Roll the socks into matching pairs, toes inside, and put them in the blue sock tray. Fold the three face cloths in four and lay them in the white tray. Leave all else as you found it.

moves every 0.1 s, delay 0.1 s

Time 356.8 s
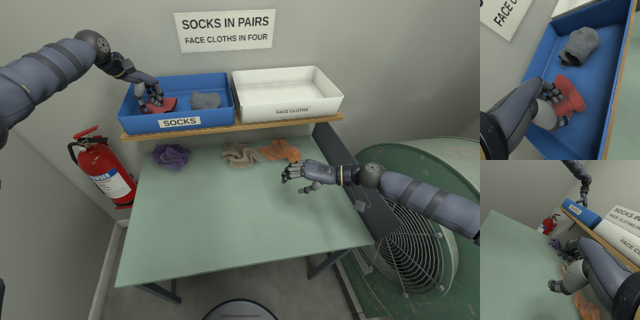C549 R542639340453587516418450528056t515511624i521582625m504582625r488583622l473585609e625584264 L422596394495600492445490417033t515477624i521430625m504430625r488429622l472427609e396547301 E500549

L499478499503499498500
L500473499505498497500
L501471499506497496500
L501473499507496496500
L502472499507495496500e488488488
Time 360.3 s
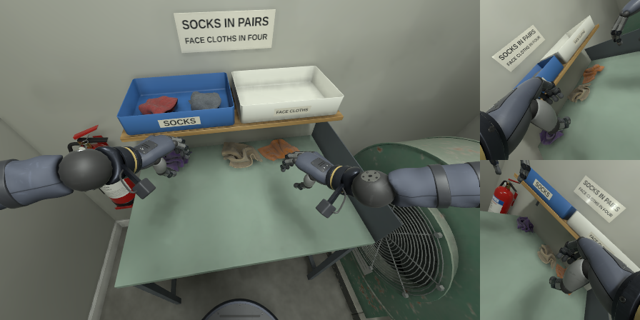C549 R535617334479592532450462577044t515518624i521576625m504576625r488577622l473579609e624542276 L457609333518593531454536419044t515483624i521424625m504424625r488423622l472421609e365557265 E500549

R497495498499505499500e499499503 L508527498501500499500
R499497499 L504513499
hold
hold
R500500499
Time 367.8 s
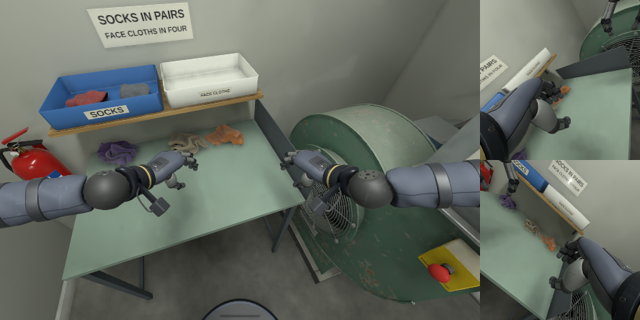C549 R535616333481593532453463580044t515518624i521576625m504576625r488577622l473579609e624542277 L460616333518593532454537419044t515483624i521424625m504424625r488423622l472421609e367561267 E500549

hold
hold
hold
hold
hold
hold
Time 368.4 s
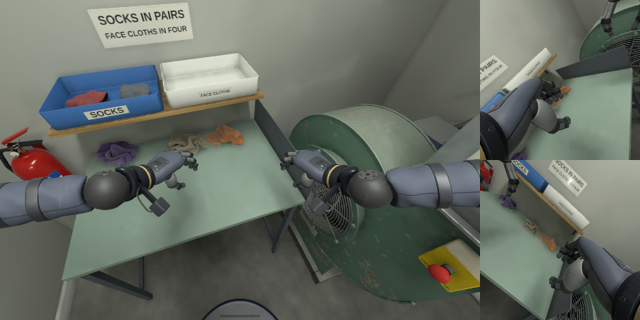C549 R535616333481593532453463580044t515518624i521576625m504576625r488577622l473579609e624542277 L460616333518593532454537419044t515483624i521424625m504424625r488423622l472421609e367561267 E500549

hold
hold
hold
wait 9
R500504500e500504500 L500504500e500504500
R500510500e500510500 L500510500e500510500
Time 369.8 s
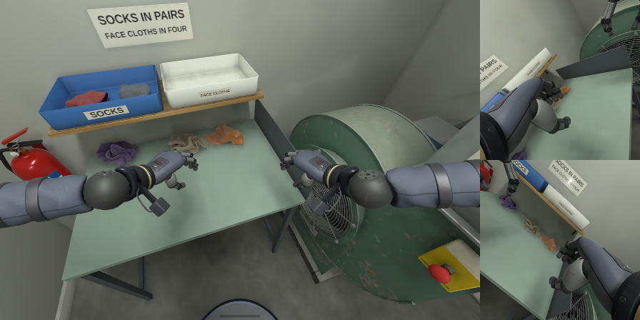C549 R535616333481593532453463580044t515518624i521576625m504576625r488577622l473579609e624542277 L460616333518593532454537419044t515483624i521424625m504424625r488423622l472421609e367562267 E500549

R500517500e500517500 L500517500e500517500
R500522500e500522500 L500522500e500521500
R500527500e500526501 L500527500e500525500
R500525500e500525501 L500526500e500524500
R500522500e500522501 L500522500e500521500
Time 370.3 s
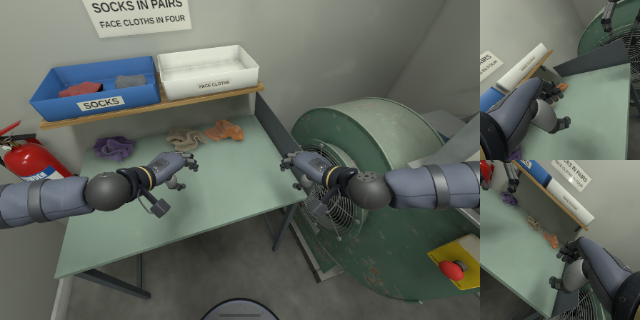C549 R535617333481593532453463580044t515518624i521576625m504576625r488577622l473579609e623544277 L460618333518593532454537419044t515483624i521424625m504424625r488423622l472421609e367562267 E500549

R500518500e500518500 L500517500e500518500
R500519500e500519500 L500519500e500520500
R500519500e500520499 L500519500e500520500
R500521500e500521500 L500521500e500521500
R500521500e500521500 L500521500e500521500
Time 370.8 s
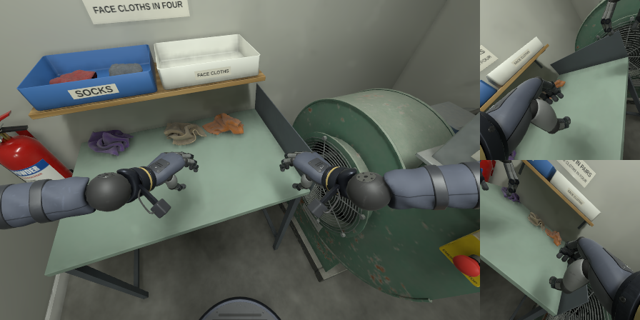C549 R535617333481593532453463580044t515518624i521576625m504576625r488577622l473579609e624544277 L460617333519593532454537419044t515483624i521424625m504424625r488423622l472421609e367562267 E500549

R500522500e500521500 L500522500e500521500
R500522500e500522500 L500522500e500522500
R500521500e500521499 L500521500e500521500
R500519500e500520499 L500519499e500521499
R500516499e501518498 L500516499e499519499
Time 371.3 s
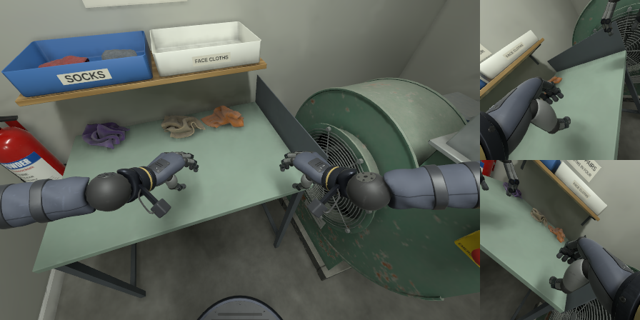C549 R535617334481593532453463580044t515518624i521576625m504576625r488577622l473579609e624543277 L460617333519593532454537419044t515483624i521424625m504424625r488423622l472421609e367562267 E500549

R501500501 L501501501
hold
hold
hold
hold
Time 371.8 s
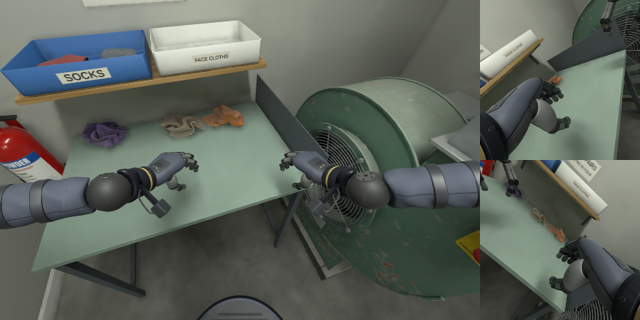C549 R535617334481593532453463580044t515518624i521576625m504576625r488577622l473579609e623543277 L460618333519593532454537419044t515483624i521424625m504424625r488423622l472421609e367562267 E500549

E498500
E482495
E455487
E421477
E390468
E366461
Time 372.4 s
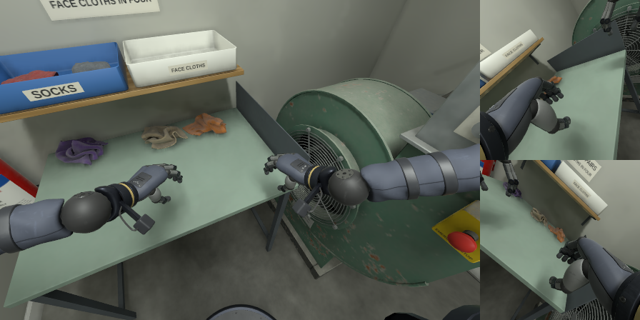C546 R512619338475593528437463569044t515518624i521576625m504576625r488577622l473579609e611545301 L439619322511593535472537412044t515483624i521424625m504424625r488423622l472421609e362564239 E488545

E353457
E351456
E361459
E382466
E413475
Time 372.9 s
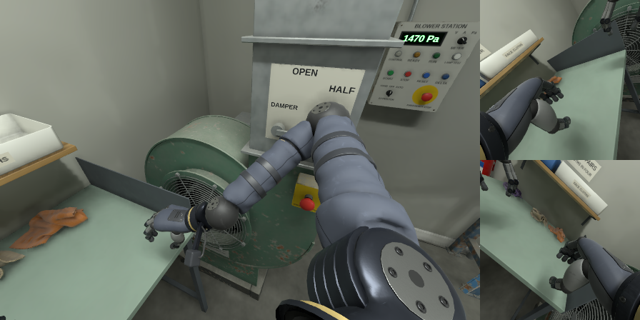C533 R432624317463593503407463507044t515518624i521576625m504576625r488577622l473579609e529550357 L390624255484593534540537416044t515483624i521424625m504424625r488423622l472421609e391569141 E445533

E449485
hold
hold
hold
hold
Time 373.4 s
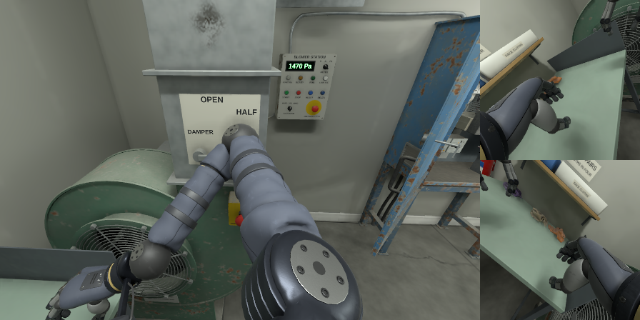C529 R413625298463593494408463485044t515518624i521576625m504576625r488577622l473579609e498552360 L386626228477593529558537428044t515483624i521424625m504424625r488423622l472421609e414571118 E431529

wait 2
L500499500
R500494500e501495500 L500494500e500494500
R500486500e501486500 L500486500e500486500
R501478500e501480500 L500479500e500480500
R501475500e501476500 L501475500e500477499
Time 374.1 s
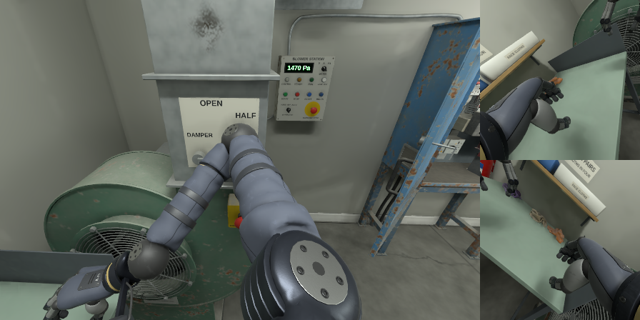C529 R413624298463593494408463485044t515518624i521576625m504576625r488577622l473579609e498552360 L386625228477593529558537428044t515483624i521424625m504424625r488423622l472421609e414571118 E431529

R500474500e501476500 L501474500e501477499
R500478500e500478500 L500478500e500478500
R500485500e498483500 L500485500e499481501
Re498493500
hold
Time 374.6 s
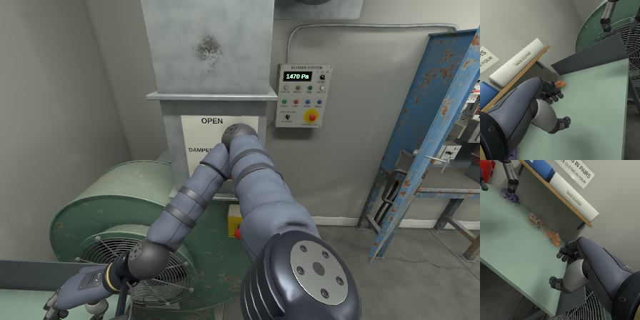C529 R413625298463593494408463485044t515518624i521576625m504576625r488577622l473579609e498552360 L386626228477593529558537428044t515483624i521424625m504424625r488423622l472421609e414570118 E431529

hold
hold
hold
B500500501
B500500511
B500500528
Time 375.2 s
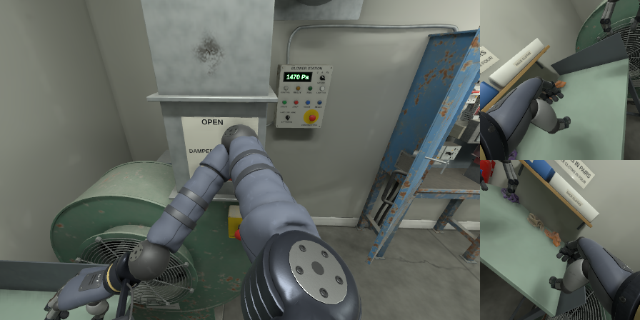C529 R413625298463593494408463485044t515518624i521576625m504576625r488577622l473579609e498552360 L386626228477593529558537428044t515483624i521424625m504424625r488423622l472421609e414570118 E431529

R499499499 L499500498 B500500547
R499499497 L499500497 B500500559
B500500565
B500500563
B500500555
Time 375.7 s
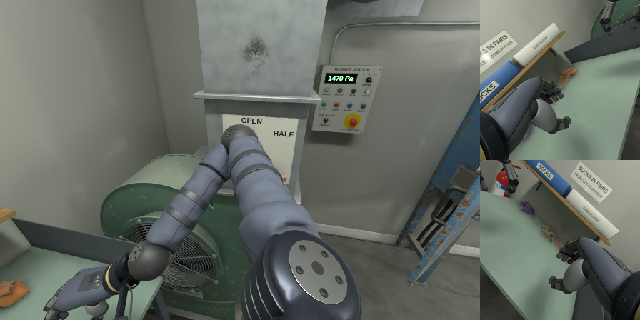C529 R413625298463593494408463485044t515518624i521576625m504576625r488577622l473579609e498552361 L386626228477593529558537428044t515483624i521424625m504424625r488423622l472421609e415570118 E431529

B500500542
B500500525
hold
R501500502 L501500502
hold
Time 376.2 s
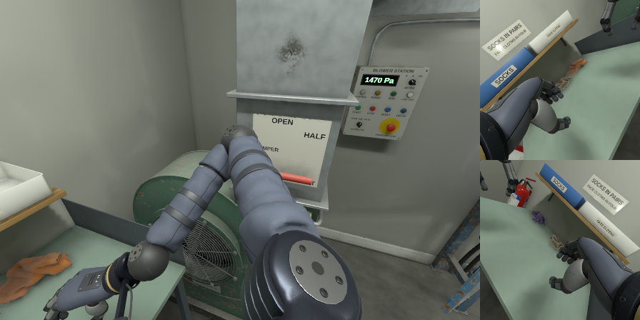C529 R413625298463593494408463485044t515518624i521576625m504576625r488577622l473579609e498552361 L387626228477593529558537428044t515483624i521424625m504424625r488423622l472421609e414570118 E431529

hold
hold
L499500499
hold
hold
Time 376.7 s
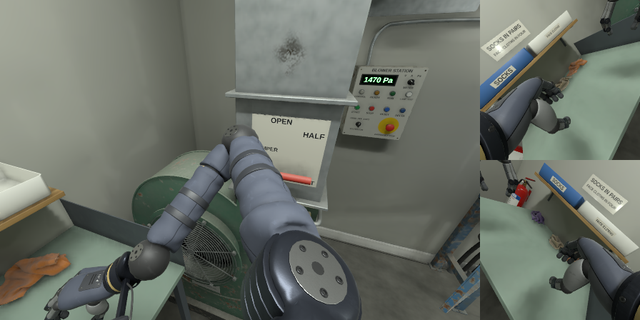C529 R413625298463593494408463485044t515518624i521576625m504576625r488577622l473579609e498552361 L386626228477593529558537428044t515483624i521424625m504424625r488423622l472421609e414570118 E431529

hold
E506502
E526510
E557521
E591533
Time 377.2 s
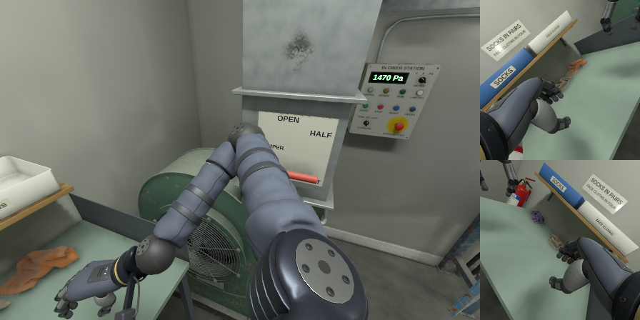C531 R420624306463593498407463493044t515518624i521576625m504576625r488577622l473579609e510551360 L387625238479593531552537423044t515483624i521424625m504424625r488423622l472421609e405569126 E436530

E620544
E639551
E646553
E639551
E619543
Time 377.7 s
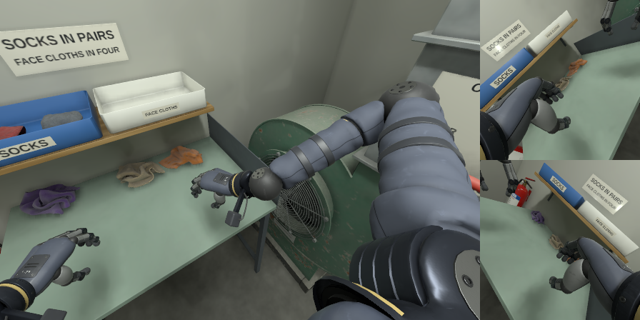C546 R489618339470593522425463554044t515518624i521576625m504576625r488577622l473579609e593545323 L421619308504593537490537408044t515483624i521424625m504424625r488423622l472421609e362563211 E476545

E589532
E553519
hold
hold
hold
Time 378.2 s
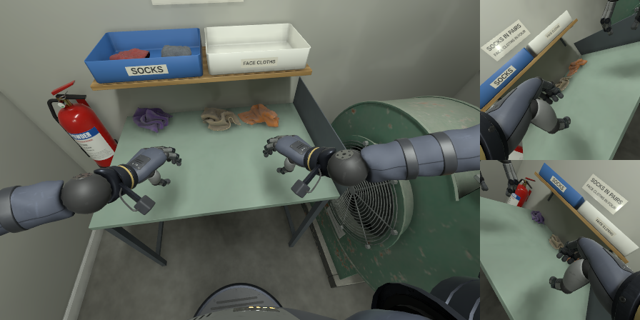C552 R524616337478593530445463575044t515518624i521576625m504576625r488577622l473579609e618542290 L449616329515593534462537415044t515483624i521424625m504424625r488423622l472421609e364561255 E494552

hold
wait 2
B501500500
B508500501
B521500504
B536500506
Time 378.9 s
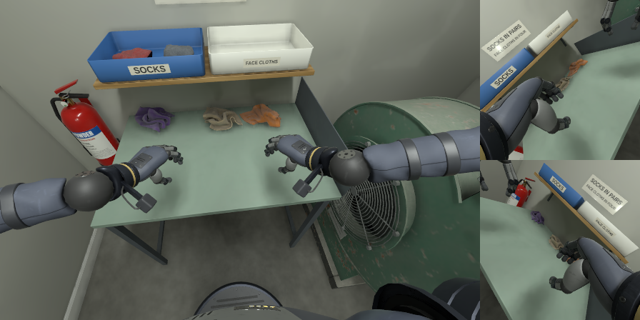C552 R524615338478593531445462575044t515518624i521576625m504576625r488577622l473579609e618543292 L449616330515593535462538415044t515483624i521424625m504424625r488423622l472421609e363561257 E494552

B548500509
B556501510
B561501511
B562501510
B559500509
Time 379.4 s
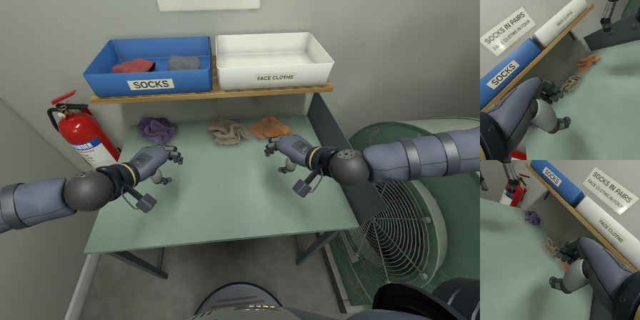C552 R524616337478593530445463575044t515518624i521576625m504576625r488577622l473579609e618542290 L450616329515593534462537415044t515483624i521424625m504424625r488423622l472421609e364561254 E494552

B552500509
B542500508
B530500507
B516500503
B504500507
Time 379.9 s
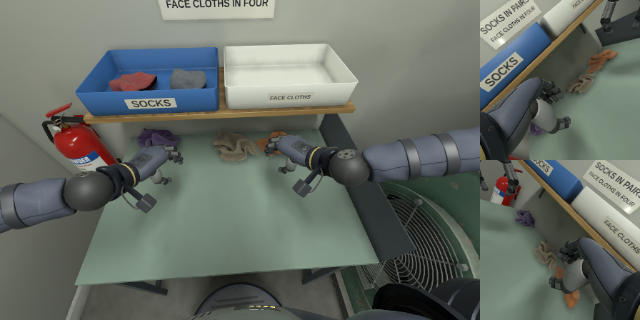C553 R524616337478593530445463575044t515518624i521576625m504576625r488577622l473579609e619542288 L450617329515593533462537415044t515483624i521424625m504424625r488423622l472421609e364561253 E494552

B499500521
R500498497 B499500539
R498500500 L498500500 B500500549
B500500548
B500500536
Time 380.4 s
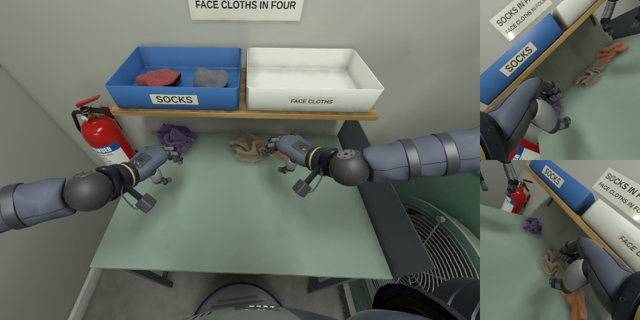C552 R524616337478593530445463575044t515518624i521576625m504576625r488577622l473579609e618542290 L449616329515593534462537415044t515483624i521424625m504424625r488423622l472421609e364561254 E494552

B500500517
R503499498 L503499498
hold
hold
hold
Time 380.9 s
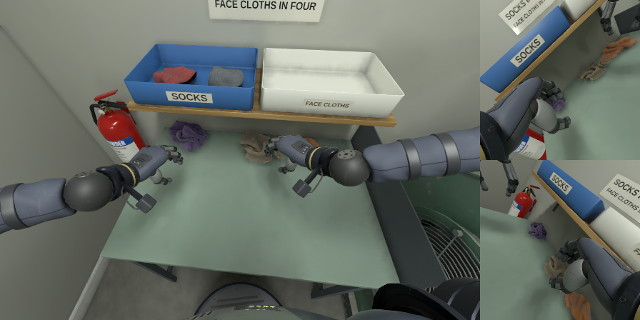C552 R524616337478593530445463575044t515518624i521576625m504576625r488577622l473579609e618542290 L449616329515593534462537415044t515483624i521424625m504424625r488423622l472421609e363561255 E494552

hold
hold
hold
hold
hold
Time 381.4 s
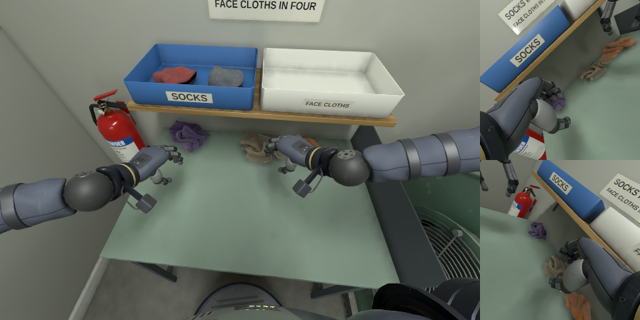C552 R524616337478593530445463575044t515518624i521576625m504576625r488577622l473579609e618542290 L449616329515593534462537415044t515483624i521424625m504424625r488423622l472421609e364561255 E494552

hold
R506507502501501501500t500501500r500495500l500496500e508511493
R514514504503502502500t500510499i500495500m500497499e514525485
R523521508505504503500t500503500i500497500m500496500r500497500e517535478 Le500500500
R527526511506504504500t500508499i500496499m500497499r500499500e516537475 Le500500500
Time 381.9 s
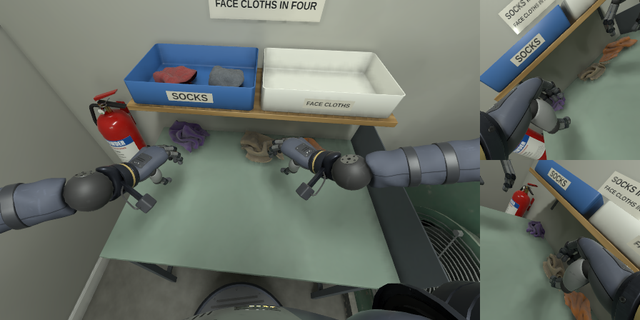C552 R529621339477591535448458575036t515523624i521573625m504574625r488573622l472575609e623551285 L449616329515593534462537415044t515483624i521424625m504424625r488423622l472421609e364561255 E494552

R528529513506505504500t501518496i499490498m500494499e512532478
R525529515506505504500t500502500i500498500m500499500
R520528517507505504500t500493501i500502501
R516528518507504504500m500502501
R511528519506504504500
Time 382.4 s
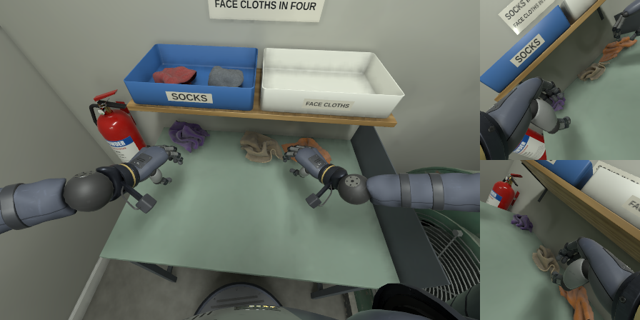C552 R541636348474584547458446573033t515524624i521572625m504572625r488573622l472575609e625565278 L449617329515593534462537415044t515483624i521424625m504424625r488423622l472421609e364561255 E494552

R509527521506504503500
R507526523507504503500
R506526525507504503500e485520515
R506526527506504503500e482520517
R506525529506505503500e480521517
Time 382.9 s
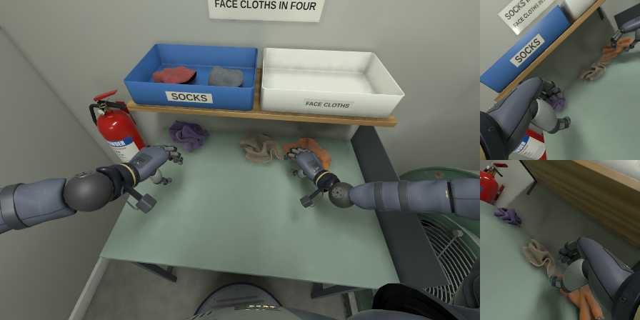C552 R545650362473577558467436569036t515521624i521572625m504572625r488573622l472575609e618577285 L449616329515593534462537415044t515483624i521424625m504424625r488423622l472421609e364561255 E494552

R506525530506505503500
R505523530506504502500
R503518525505503502500
R502513518503502501500
R501506509502502500500
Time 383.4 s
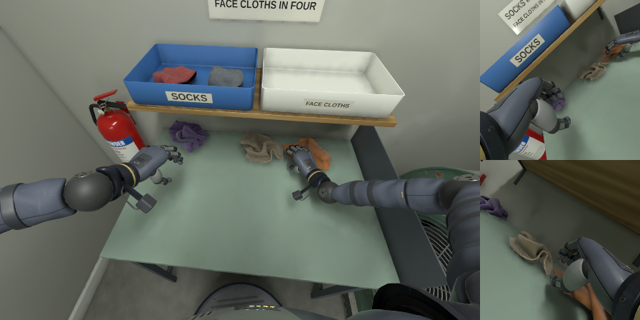C552 R548661376473570566474428565036t515521624i521572625m504572625r488573622l472575609e608587291 L449616329515593534462537415044t515483624i521424625m504424625r488423622l472421609e364561254 E494552

R501501503501501500500
hold
hold
R496502501500503500500t500503500i500497500m500497500r500497500l500497500
R491505504500506500500t500507500m500498500
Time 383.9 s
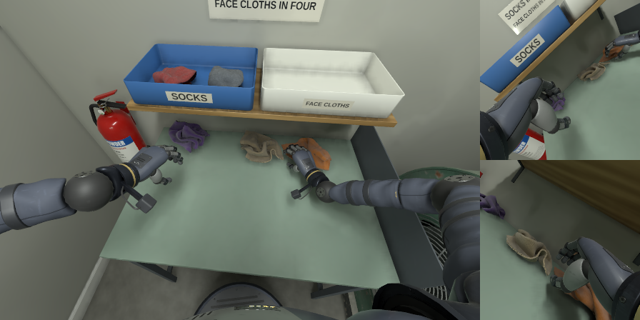C552 R547661377475569567476428565035t515521624i521572625m504572625r488572622l472575609e606588292 L449616329515593534462537415044t515483624i521424625m504424625r488423622l472421609e364561255 E494552

R487507507500508500500t500502500m500498500l500497500
R486507509500510500500t500507499i500496499m500498499
R487507511500511500500t500499500i500499500m500499500
R490507512500511500500
R493505514500509499500i500502501e480509509
